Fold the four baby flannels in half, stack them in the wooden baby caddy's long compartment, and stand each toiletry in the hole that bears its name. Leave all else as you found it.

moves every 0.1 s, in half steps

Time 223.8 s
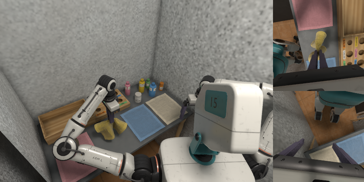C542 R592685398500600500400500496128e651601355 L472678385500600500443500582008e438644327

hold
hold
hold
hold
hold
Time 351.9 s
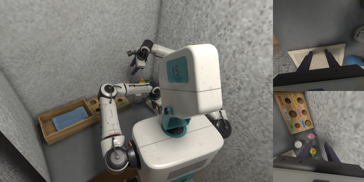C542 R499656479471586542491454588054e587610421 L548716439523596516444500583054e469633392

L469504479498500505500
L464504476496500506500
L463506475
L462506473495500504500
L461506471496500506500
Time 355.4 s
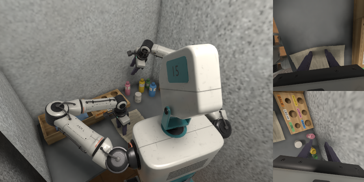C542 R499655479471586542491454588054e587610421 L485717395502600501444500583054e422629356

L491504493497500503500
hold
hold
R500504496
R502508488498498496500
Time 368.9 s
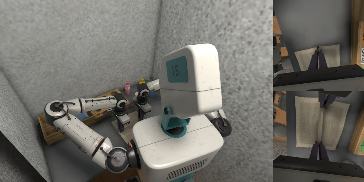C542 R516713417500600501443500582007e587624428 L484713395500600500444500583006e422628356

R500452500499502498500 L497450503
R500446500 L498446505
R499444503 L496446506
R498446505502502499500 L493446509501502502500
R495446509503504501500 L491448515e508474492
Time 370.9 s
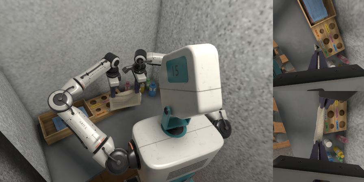C542 R507667437497599512472488595005e584607418 L471667426495599512472488595006e430614358

R488482532505516502500 L483482551505514502500
R488482532506516504500 L483486551506516504500e517496519
R488486532504516505500 L484488553506516504500e519496518
R488488532503516503500 L484488553505514502500e518500521
R488492533505516502500 L484490553505516502500
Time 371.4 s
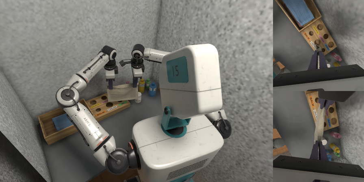C542 R504663445497599516487483598005e579607417 L466663440496599516487483598006e435614364

R488494533505516502500 L484492553505516502500
R489496529505514502500 L486496548506514504500
R491496526505512502500 L487498540505512502500
R492498517503510503500 L490498528503508501500
R496500511503506501500 L495498518503504501500
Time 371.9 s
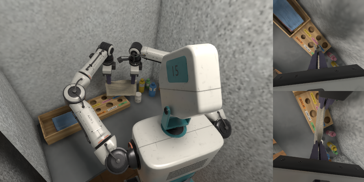C542 R501662452497598520498480598005e574608416 L463662451496598520498480598006e440616370

hold
L498500501
R500500500500502500500 L498500501501500502500
hold
hold
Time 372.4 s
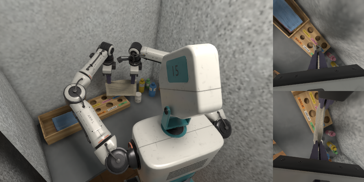C542 R501662452497598521499479598005e574608416 L463662452496598521498479598006e440616370

L499500498
hold
hold
hold
hold
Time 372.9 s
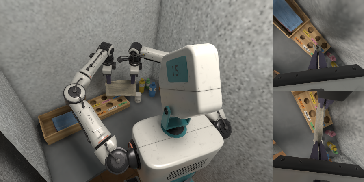C542 R501662452497598520499479598005e574608416 L463662452496598521498479598006e440616370

hold
B500500502
B500500510
B500500523
R497500499 L497500499 B500500537
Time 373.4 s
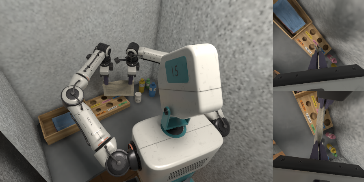C542 R495662450496598520494480598005e571608416 L457662447494598521494479598006e439616366

B500500549
R497500499 L497500499 B500500558
L497500499 B500500566
B500500571
L499500498 B500500573
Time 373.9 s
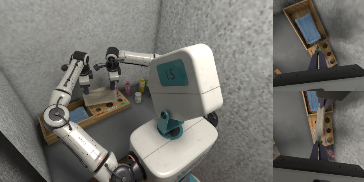C542 R466662433492598519472480594005e549608419 L430662422490598519470479593006e432616340

R500498500500498500500 B500500572
B500500569
B500500563
B500500554
B500500544
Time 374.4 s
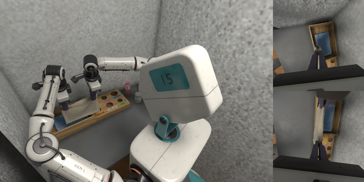C542 R443662411487598516450480584004e525608416 L410662390486598516449479583006e432616310

R503500501 L501500502 B500500533
B500500519
R502500504 L501500502
R502500504500500500500 L502500504
hold
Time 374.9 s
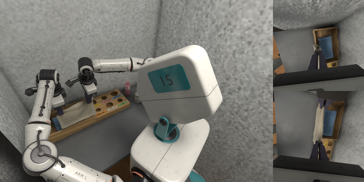C542 R439662406486598516446480582004e520608415 L408662384485598515445479581006e433616303

hold
hold
hold
hold
hold
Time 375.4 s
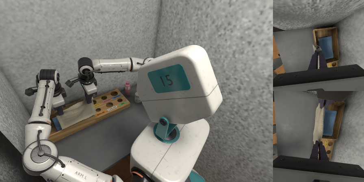C542 R439662406486598516446479582004e520608415 L407662384485598515445479581006e433616304

L500500500
hold
hold
hold
hold
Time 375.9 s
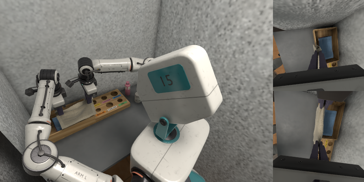C542 R439662406486598516446479582004e520608415 L408662384485598515445479581006e433616304

hold
hold
hold
hold
hold
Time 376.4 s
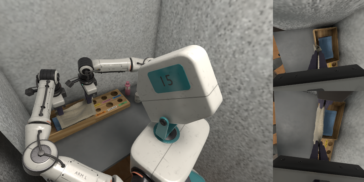C542 R439662406486598516446479582004e520608415 L408662384485598515445479581006e433616304

hold
hold
hold
hold
R497500503 L496500502
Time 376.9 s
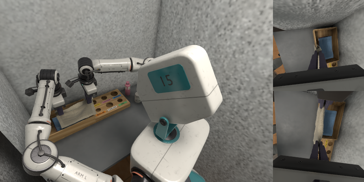C542 R439662406486598516446479582004e520608415 L407662384485598515445479581006e433616304

R492500506503500501500 L492500506503500501500
R485502511506500504500 L485500511504500505500
R479502516507498506500 L479500516507500506500
R474502520508498508500 L475502522509502507500
R468502522508498509500 L469504524509502507500
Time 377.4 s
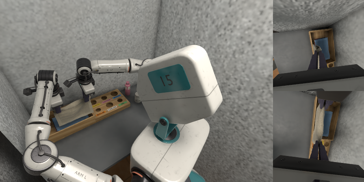C542 R434662410482596521447473580004e518609414 L402662389481596521447472580006e433618304

R466504523508498509500 L468504522509500507500
R469504524510500509500 L470506526508500508500
R470504526510500509500 L470506526508500508500
R470506526508500509500 L472506525509500507500
R469510524508500508500 L472510525509502507500
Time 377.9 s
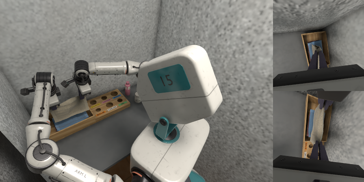C542 R426664416475593527449463578004e516612412 L395664395475593528449463578006e432620307

R471514523508500508500 L471514523508502508500e499506507
R473516523508500508500 L471516523506500508500
R475518524507500506500 L475518524506500508500
R475520524507500506500 L475522524507500506500
R475522524508500508500 L475522522507500506500
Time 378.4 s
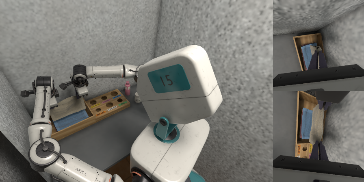C542 R418669424470589534452455575004e513616411 L386669402470589534452455575006e432624310

R477520523508500508500 L477520523507500506500
R479518527509500507500 L479520527509500507500
R478516529509502507500 L478516529510500509500
R478516529510502509500 L480516528509502507500
R481520528509500507500 L482518525509502507500
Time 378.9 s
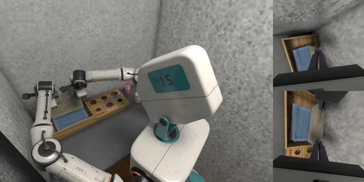C542 R412674431464584541455446571004e511620412 L381674410465584541456446572006e431628312

R485524522509500505500 L487524521509500505500
R493532509503500501500 L493532509500500500500
R503536497494500496500 L501536497494500496500e502504514
R509536490489500494500 L507536491491500493500e503504512
R511534484488500492500 L511532484491498493500
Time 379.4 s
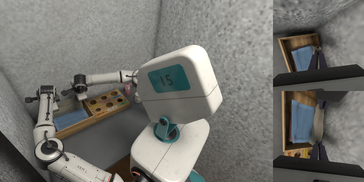C542 R412683431466586538454450573004e510624413 L380683410467586539454449573006e431632314

R514530481490498491500 L514532481488498492500
R516528476491498493500 L516528476488498492500
R518526475489500494500 L518526475491500493500
R517524473488500492500 L517526473491500493500
R518524475490498491500 L517526473488498492500
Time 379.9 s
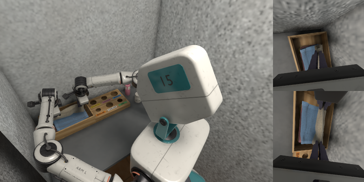C542 R416691425472591529450460577004e510626415 L385691403472591529450460577006e430633313

R518526475490498491500 L518526477488498492500
R518528477488500492500 L518526477488500492500
R518528475488500492500 L518526475490500491500
R518526475488498492500 L516526476490500491500
R516526478488498492500 L516526476488500492500
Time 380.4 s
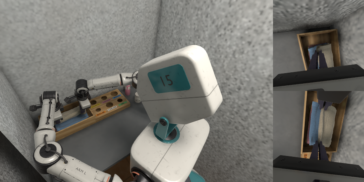C542 R421698418478596519447472580004e510629417 L389698397479596519447472580006e430635313

R515526480490500491500 L515524480489498494500
R514522481491500493500 L514522481491498495500
R509514485493500494500 L510516487494500496500
R505508491 L505508491497500497500
R503504497497500499500 Le501496502
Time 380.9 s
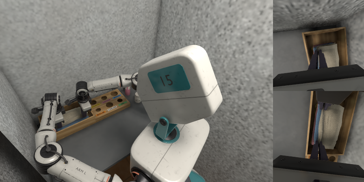C542 R423703414483598514446479582004e509632417 L392703393482598513446479582006e429637313

hold
hold
hold
hold
hold
L500502500
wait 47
R500500500500500500510 L500500500500500500505
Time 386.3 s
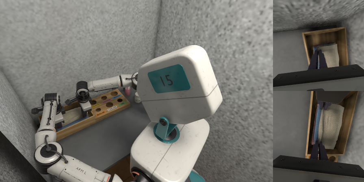C542 R423703415483598513446479582004e509632417 L392703393482598513446479582006e429636313

R500500500500500500504
R500500500500498500509 L500500500500500500508
R501500497
R501500497500500500516 L502500499500500500506
hold
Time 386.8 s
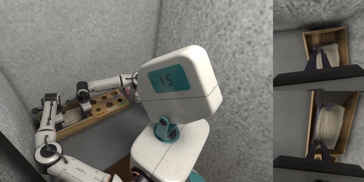C542 R424703414482597514446479581020e509631418 L392703393482598513446479582020e429636313

R502500499500500500506 L501500497500500500507
R503498497 L501498497
R502494495 L502494495
R504482494 L504480494
R505468491 L505468491
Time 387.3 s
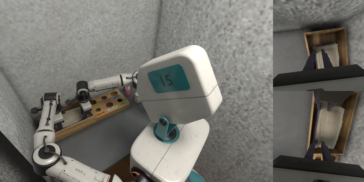C542 R424701413482598513446479581026e510630418 L393701392482598513446479581027e429635312

R506462493 L506464493
R506462493500500500503 L506464493500500500503
R506464493e506474493 L506462493
R508462494500500500508 L507460491500500500507e504474489
R508460494502500499500 L507458491
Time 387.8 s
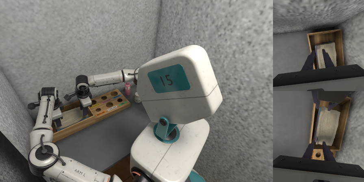C542 R426690411482597514446479581034e512624417 L394690390482597514446479581034e430630309

R511460495503500501503 L508460492502500499504
R517458493503500501500 L511464495504498498500
R522456490504500500500 L512466497502494495504
R528456488505498502500 L513470499501488487500
R532458488507496501503 L513476501500480480500
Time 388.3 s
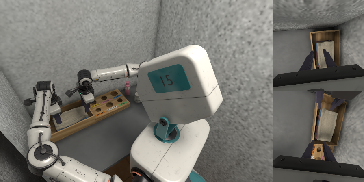C542 R431678409481597517446475580037e517615418 L397680388486598515441480578042e430626308

R534462488509496500500 L514480503501476478500
R536466487509496500500 L512486502502474475505
R533468486506496499500 L509488500501472478500
R533468486506496499503 L511488500500470480500
R535468485507494501500 L512486502501468482500
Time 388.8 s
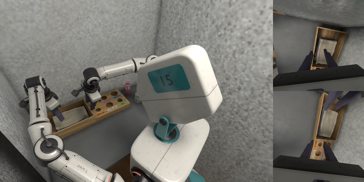C542 R441668405478595524442468575043e524607419 L401675389505599515418495557047e433627314

R534466483507494501500 L512486502500468485505
R533462481506496499500 L512488502499466492500e504488500
R534460477506494499504 L510488502498464496503e502484490
R535462474507494501500 L509488500500464500500
R533462475505494502500 L512488502500466500500
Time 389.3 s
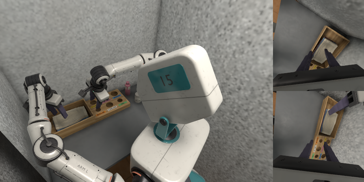C542 R451657399475592529439462569047e531599418 L404672389505598516404500527055e433624313

R531464476505494502500 L510490502500464500500
R529466477505494502503 L509490505502464499505
R526466475506494504500 L510490502503464501500
R526466474504494505500 L510490502503464501500
R526468474503494503500 L508492503504466500500e502484484
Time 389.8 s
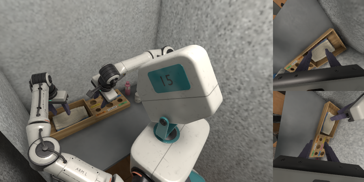C542 R458648392470590532436456563050e538593416 L406669390499598519400500493060e433621309

R524472474503494503503e522480486 L508494503504466500503
R523472473503494503500 L508494503505464502500
R522472471503494503500 L506494504505464502500
R520474472502494504500 L506496504505464502500
R517476473502494504500 L506498504505466502500
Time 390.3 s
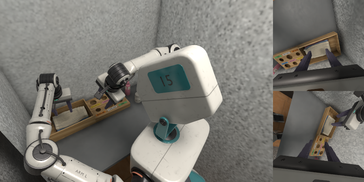C542 R464640384465588533434452558053e543588413 L408668391489597522408499460063e433618305

R516478476502494504500 L506498504507470501500
R512482477502494504503 L503498503504474500503
R509488485 L501500502503480501500
R505492491 L502500504503488501500
R503496497500500500500
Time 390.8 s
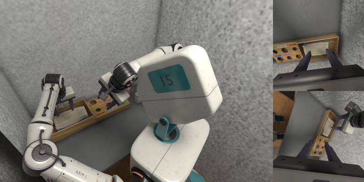C542 R467636380462587533434450556056e545586411 L409668392484596523418500443066e433616304

R500500500
hold
hold
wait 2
B500500497
B500500490
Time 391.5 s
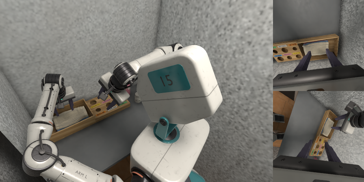C542 R467636380462587533434450556056e546586411 L409668392484596523417500444066e433616304

B500500480
B500500470
B500500460
L503500501 B500500450
R503500501 B500500442
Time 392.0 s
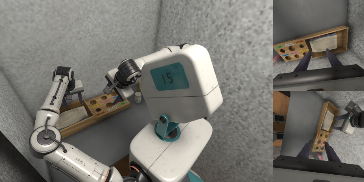C542 R475636390467587537441450564056e556586411 L419668409488596525411500455066e432616319

L501500502 B500500436
L501500502 B500500431
B500500427
B500500423
B500500422
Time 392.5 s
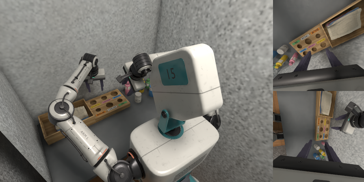C542 R495636407478587545461450577056e579586405 L446668441495596527402500480066e434616351

B500500422
L500500500 B500500424
B500500427
B500500431
B500500437
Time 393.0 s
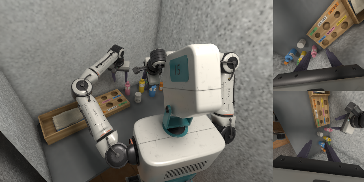C542 R518636418490587549482450585056e600586393 L480668463502596528400500507066e446616382

B500500444
B500500453
B500500461
R498500501 L497500499 B500500471
B500500481
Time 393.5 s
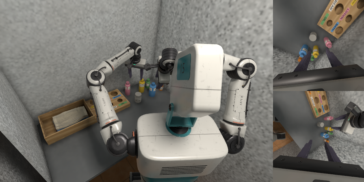C542 R537636422500587550499450587056e611586383 L508668474507596527403500526066e457616398

B500500492
R497500499 L497500499
hold
hold
hold
